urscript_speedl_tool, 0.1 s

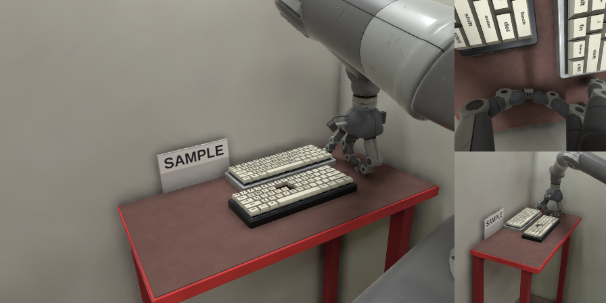R 329 433 875, -1 100 4, -24 -4 97, 9, tips 0 -20 158, 30 111 168, 0 12 160, -30 111 168. Camera 443, -3 38 92, 100 8 0

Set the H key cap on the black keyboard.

speedl(in_tool([0.000, -0.003, -0.037, 0.00, 0.00, 0.00]), a=5)
rq_move(255)
set_thumb([0.000, 0.000, 0.000])
set_index([0.000, 0.000, 0.000])
set_middle([0.000, 0.000, 0.000])
set_ring([0.000, 0.000, 0.000])
